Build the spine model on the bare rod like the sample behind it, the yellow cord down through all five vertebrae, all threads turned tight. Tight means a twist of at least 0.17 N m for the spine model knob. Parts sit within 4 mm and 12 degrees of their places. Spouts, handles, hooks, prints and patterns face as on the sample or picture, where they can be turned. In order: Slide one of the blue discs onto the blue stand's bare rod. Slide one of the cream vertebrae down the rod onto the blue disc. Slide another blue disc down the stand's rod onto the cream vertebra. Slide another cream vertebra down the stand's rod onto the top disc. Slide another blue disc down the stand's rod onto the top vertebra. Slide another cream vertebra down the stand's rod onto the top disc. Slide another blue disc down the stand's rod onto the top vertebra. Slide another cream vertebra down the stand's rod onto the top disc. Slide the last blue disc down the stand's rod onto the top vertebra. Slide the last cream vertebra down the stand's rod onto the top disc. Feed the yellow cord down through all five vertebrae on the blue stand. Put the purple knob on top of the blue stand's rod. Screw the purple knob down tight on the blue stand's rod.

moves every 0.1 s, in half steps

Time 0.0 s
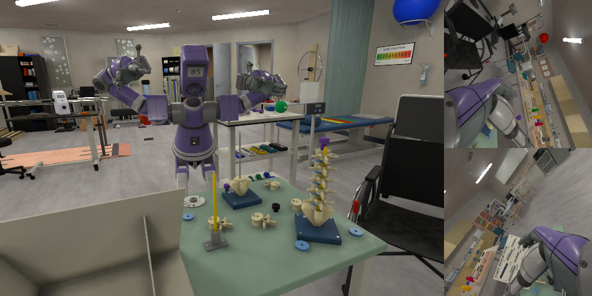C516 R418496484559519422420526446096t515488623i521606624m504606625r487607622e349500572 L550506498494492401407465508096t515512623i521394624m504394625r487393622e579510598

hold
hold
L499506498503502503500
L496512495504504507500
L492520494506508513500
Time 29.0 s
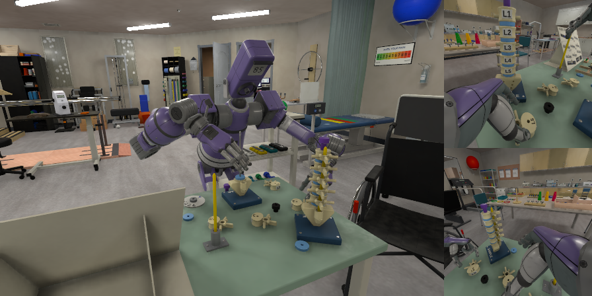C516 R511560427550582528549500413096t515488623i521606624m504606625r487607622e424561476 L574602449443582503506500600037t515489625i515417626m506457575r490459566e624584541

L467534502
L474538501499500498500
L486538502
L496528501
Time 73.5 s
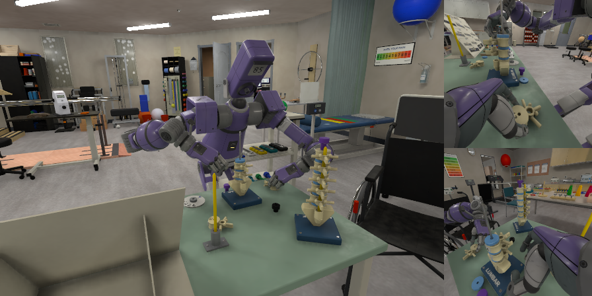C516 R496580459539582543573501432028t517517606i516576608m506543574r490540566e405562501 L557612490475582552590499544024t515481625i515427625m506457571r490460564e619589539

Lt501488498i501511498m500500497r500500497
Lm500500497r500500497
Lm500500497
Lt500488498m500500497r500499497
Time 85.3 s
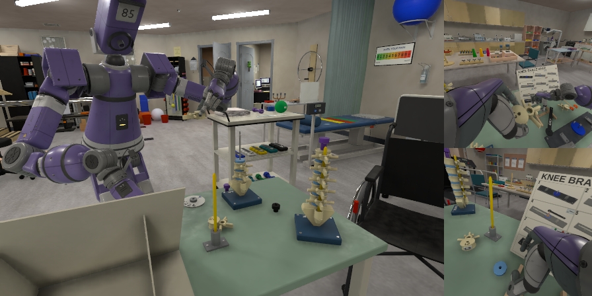C516 R448599405534591523556500417028t517517606i516577608m506543574r490540566e343559432 L482527461445582484472500596025t515481624i515427625m506455563r490457556e498526556

R536574511495516504500 L530506511500462500500
R523552509497512503500 L530506511500462500500
R511528504 L529506509500464500500
R504512502 L529506509500464500500
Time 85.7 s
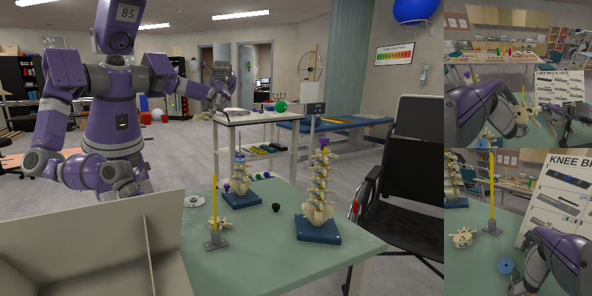C516 R453608406534592519550500413028t517517606i516577608m506543574r490540566e351565438 L488529462451582470447499585025t515481624i515427625m506455563r490457556e497524564

L530506511500462500500
L528508511500462500500
L528508511500462500500
L529508509500460500500
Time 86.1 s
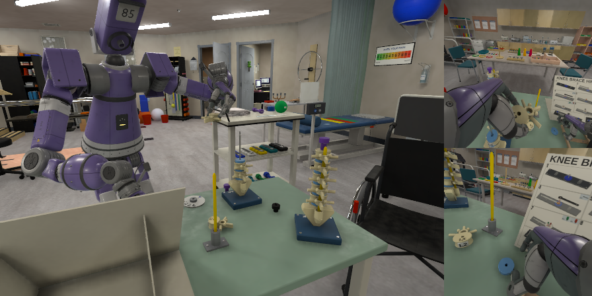C516 R453608406534592519550500413028t517517606i516577608m506543574r490540566e351565439 L495530464461581457426499567025t515481624i515427625m506455563r490457556e496522570

L529508509500460500500
L529508509502462499500
L529510509502462499500
L528510508500462500500e500502497
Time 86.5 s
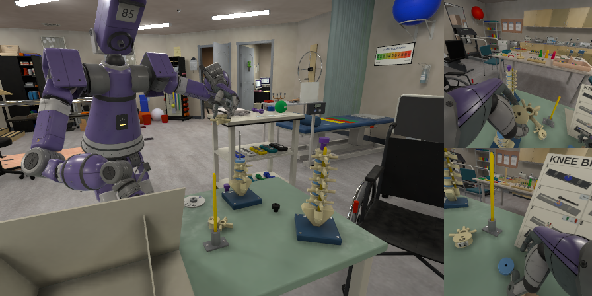C516 R453608406534592519550500413028t517517606i516577608m506543574r490540566e351565439 L502532466474582449410499544025t515481624i515427625m506455563r490457556e495522572

L528510508500462500500
L528510508500462500500
L526512506500462500500
L525512508500462500500
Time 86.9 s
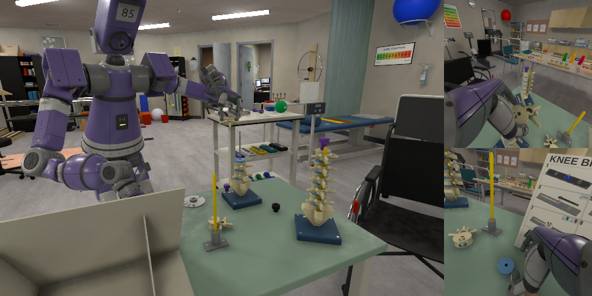C516 R453608406534592519550500413028t517517606i516577608m506543574r490540566e351565439 L508535467489582443402499518025t515481624i515427625m506455563r490457556e495524569

L525512508500462500500
L526512506500462500500
L526514506500462500500
L522514505502466499500
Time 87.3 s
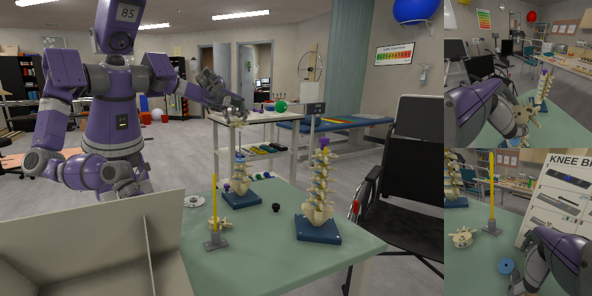C516 R453608406534592519550500413028t517517606i516577608m506543574r490540566e351565439 L514537468505581442400499491025t515481624i515427625m506455563r490457556e496528563

L517512504502474499500
L513508502500480500500
L507504502500490500500
L501502502500496500500
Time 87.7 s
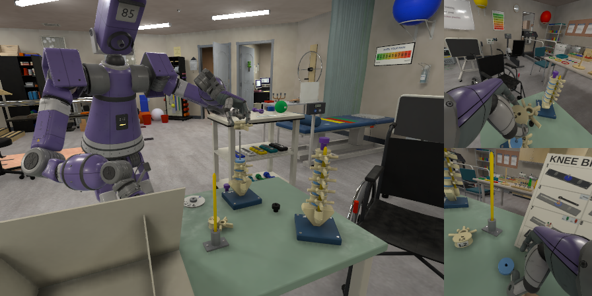C516 R453608406534592519550500413028t517517606i516577608m506543574r490540566e351565439 L516539469512582443402500479025t515481624i515427625m506455563r490457556e495531559

L500500500
hold
hold
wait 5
L502506499500502500500
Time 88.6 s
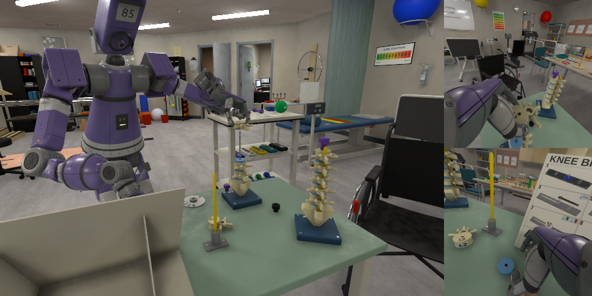C516 R453608406534592519550500413028t517517606i516577608m506543574r490540566e351565439 L516539469512582443402499479025t515481624i515427625m506455563r490457556e495531559

L502512499500506500500
R501500502 L502516499
L502516499
L500524500e497500508
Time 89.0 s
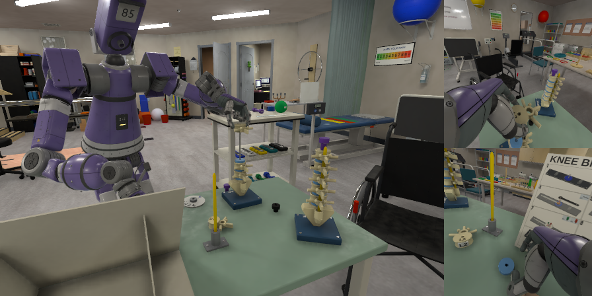C516 R453608406534592519550500413028t517517606i516577608m506543574r490540566e351565439 L517542469510582443402499482025t515481624i515427625m506455563r490457556e495532561

L500532500
L500548500
R503502500 L498566501
R514512507501502502500 L498580501
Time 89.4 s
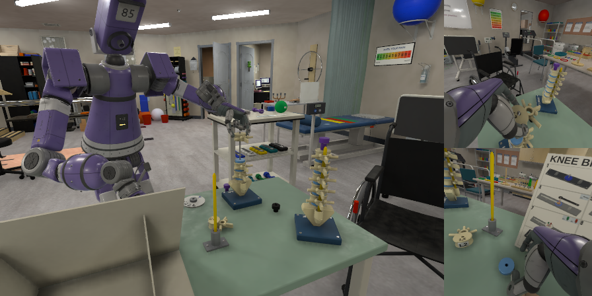C516 R453609406534592519550500413028t517517606i516577608m506543574r490540566e351565439 L517552469510582443402499481025t515481624i515427625m506455563r490457556e493534564

R524524513 L500580500t499488498
R526534518 L501568502e486516512
R520538512 L500550500e491510508
R511538507 L498536501
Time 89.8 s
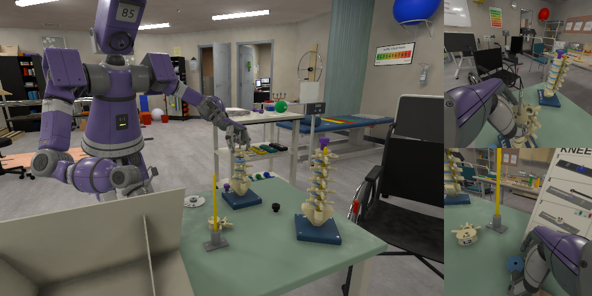C516 R458615409534592520549501413028t517517606i516577608m506543574r490540566e356566442 L517566469510582443402499481025t514480624i515427625m506455563r490457556e489538566

R504530502 L498524501
R498518501 L500512500
hold
hold
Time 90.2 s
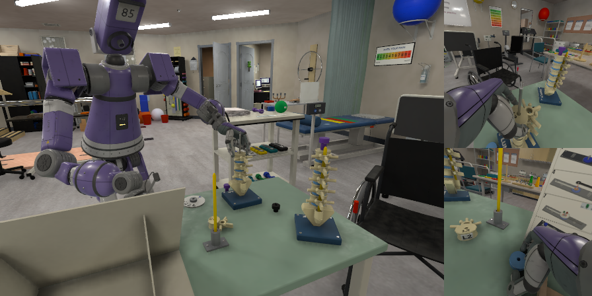C516 R458619409534592519549500413028t517517606i516577607m506543574r490540566e357567443 L516569469510582443402499481025t514480624i515426625m506455563r490457556e489539566

hold
Rt500505500i500495500 Lt501494499i501506499
Rt501511500i501489500 Lt499500500i500500501
Rt501511500i501488500 Lt500501500i500499500
Rt500506500i500501500 Lt500502500i500499500
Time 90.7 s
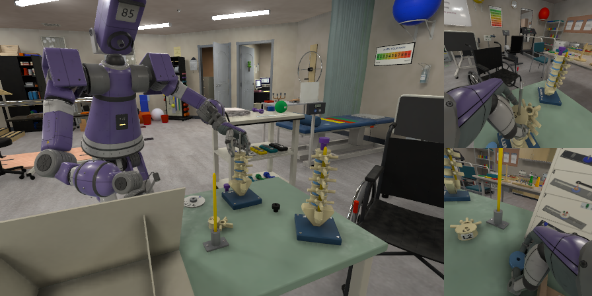C516 R458619409534592519549500413020t517523607i517571608m506543574r490540566e357567443 L516569469510582443402499481027t514482624i515425626m506455563r490457556e489539566

Rt499498499i500499499m500500499r500500499 Lt500502500i500498499
Rt499500498i501496498m500500497r500500497 Lt500503500i500498500
Lt500503500i500497500
Rt500503499i501495499m500500497r500500497 Lm500501505r500502504
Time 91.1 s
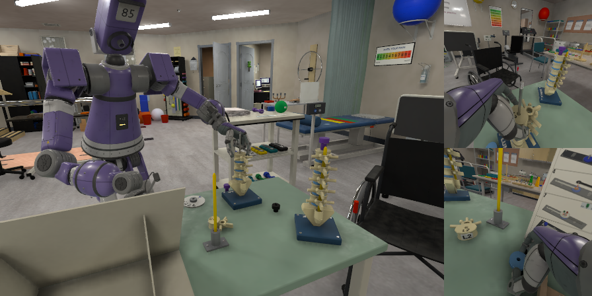C516 R458619409534592519549500413020t517522606i517570607m506543572r490540564e357567443 L516569469510582443402499481031t514484624i515422625m506455563r490457556e489539566

Rt500504500i500495499m500500497r500500497 Lm500502507r500501505
Rm500500497 Lt501500500m500502507r500501505
Rm500500497r500500497 Lm500500506r500501506
Lm500500505
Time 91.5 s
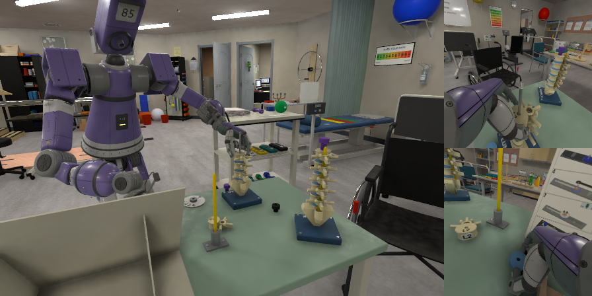C516 R458619409534592520549501413020t517522606i517570607m506544568r490540561e357567443 L516569469510582443402499481031t515485624i515421625m506457571r490459562e489539566

Rm500500497r500501497
hold
Rm500500497r500501498 Lr500500501
R500492500 L500492503
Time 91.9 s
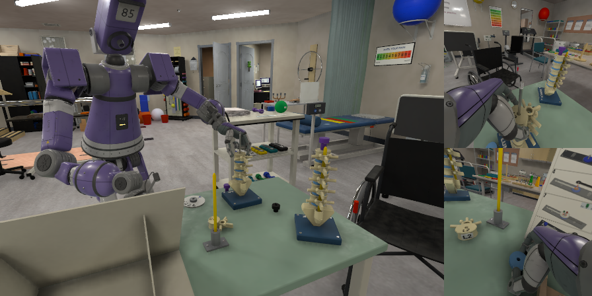C516 R458619409534592520549501413020t517522606i517570607m506544565r490541558e357567443 L516569469510582443402499481031t515485624i515421625m506457574r490460565e489539566

R502474499m500501498r500501498 L499478508
R507452505500498500500 L498470520500502500500
R513434518498492501500t500502499i501497499m500501501r500501500e500488479 L494472536500506500500
R523426536498486501500t500501499i500497499m500500503r500500502 L495492546500512500500
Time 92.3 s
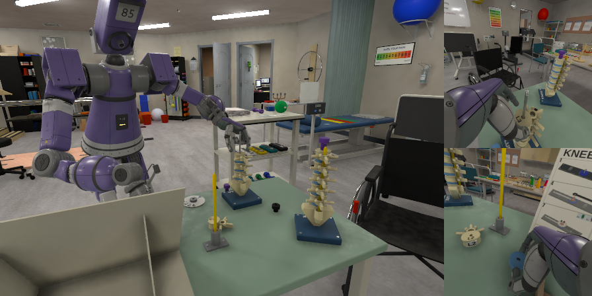C516 R459610411533592520551500414020t517522607i517570608m506545563r490542556e357566441 L516564473509582443401500483031t515485624i515421625m506457574r490460566e490535571

R534426552500482500500r500499503 L498522544500516500500
R543430563502480499500m500499503r500499503 L506548537502520499500
R548432569500480500500 L510566531502524499500
R550432568501480502500 L509566526500522500500
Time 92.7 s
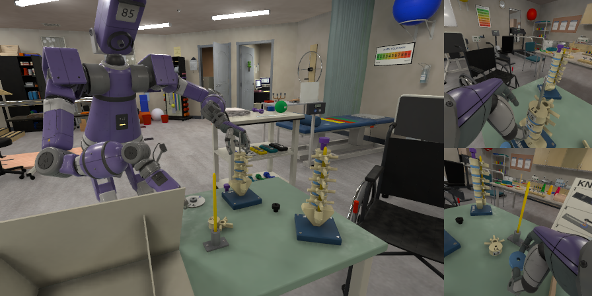C516 R467595423530592524562500421020t517522606i517570608m506544567r490541559e363564439 L516572481502582443400500497031t515485624i515421625m506457574r490460566e488526583

R551432569500480500500 L507554520500518500500
R553432568502480499500 L505534512500510500500
R551432567502482499500e562472484 L502514506
R553432562501482502500e565460474
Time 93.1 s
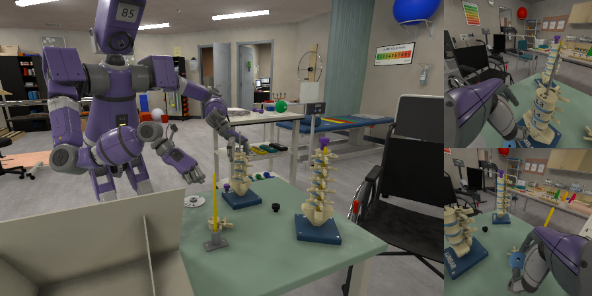C516 R478581438527592528572500431020t517522606i517570608m506544567r490541560e375561438 L517580484497582442400500505031t515485624i515421625m506457574r490460566e487524586

R553432560501482502500e569460483 L500500500
R555430561500480500500e572464499
R556430560500480500500
R559428557502480499500
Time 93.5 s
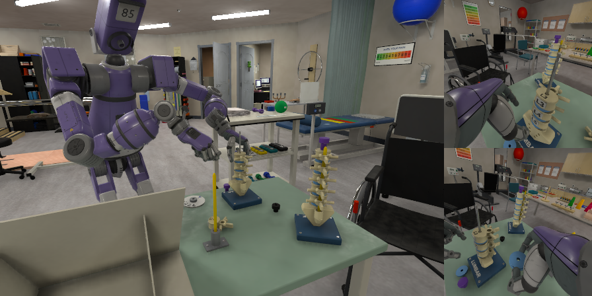C516 R489566451522592531581500441020t517522606i517570608m506544567r490541560e390553436 L517580484497582442400500505031t515485624i515421625m506457574r490460566e487524586

R560430552502482499500
R564428551500482500500e573428496
R567430548500480500500e570404480
R571436540500482500500e565394481
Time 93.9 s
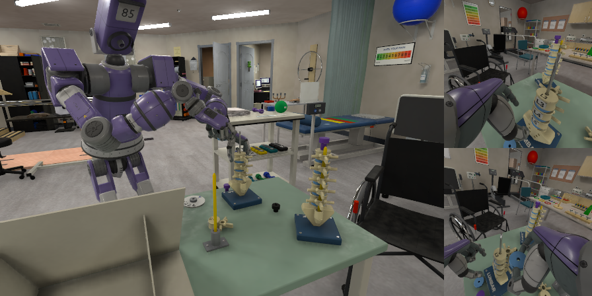C516 R502552461517592534588501453020t517522606i517570608m506544567r490541560e406538436 L517580484497582442400500505031t515485624i515421625m506457574r490460566e487524586

R574448534502482499500e561394495
R567470527502486499500t500502499i501496499e548412507
R551494520502490499500t500503499m500501499r500500499e533442514 L500500500500502500500
R532508512502494499500i501495498m500501498r500501498e519470510
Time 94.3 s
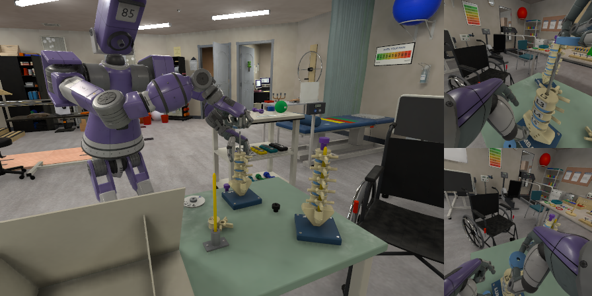C516 R516545468513592537593501463020t517522606i517570608m506544567r490541559e416520437 L517580484497582443400500506031t515485624i515421625m506457574r490460566e487524586

R514506504t500504499m500500497e507484502
Rt500503499m500500498r500501498e500488494
R500500500t500501499i500497499r500500499
Rm500500501r500499501
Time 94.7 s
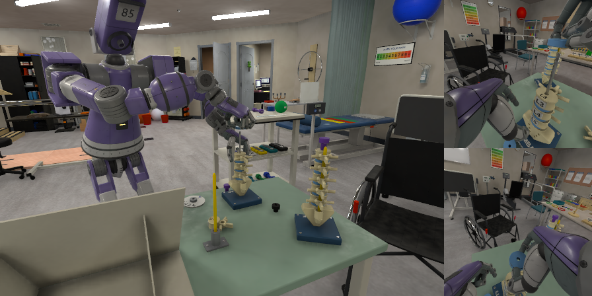C516 R517546468513592537593501464020t517522606i517570607m506544564r490543557e417517437 L517580484497582443400500506031t515485624i515421625m506457574r490460566e487524586

Rt500501500m500500502r500499502
Rm500500503r500499503
hold
hold
